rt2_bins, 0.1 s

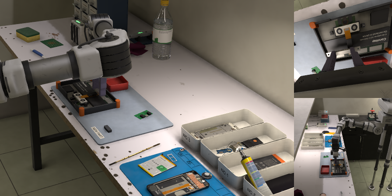R 685 298 853, -1 -1 -100, -9 100 -1, 43. Camera 205 -1070 1596, 38 80 -47, 91 -41 5

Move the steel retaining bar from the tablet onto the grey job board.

0 145 123 127 128 128 128 179
